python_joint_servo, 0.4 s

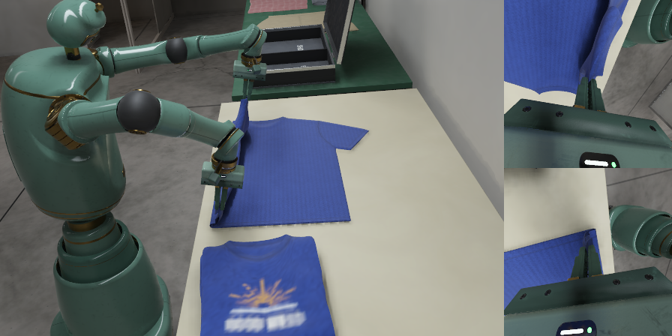R joints -45 130 30 109 134 -72 -20, 430 -321 63, -20 4 -98, -95 21 21, 4. L joints 98 14 -73 51 139 -144 -8, 609 160 166, -20 5 -98, -96 20 20, 3. Torso joints 257. Base. Camera 359 -1515 864, 12 86 -50, 98 -20 -9
right.servo_j([-0.786, 2.277, 0.525, 1.895, 2.337, -1.255, -0.352])
right.gripper.move(0.004)
left.servo_j([1.709, 0.243, -1.279, 0.883, 2.422, -2.519, -0.147])
left.gripper.move(0.003)
torso.move(0.257)
base.move(0.000, 0.000, 0.000)

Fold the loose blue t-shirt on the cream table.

right.servo_j([-0.797, 2.328, 0.546, 1.939, 2.320, -1.224, -0.326])
right.gripper.move(0.002)
left.servo_j([1.705, 0.412, -1.323, 1.122, 2.512, -2.500, -0.039])
left.gripper.move(0.002)
base.move(0.016, -0.006, -0.039)
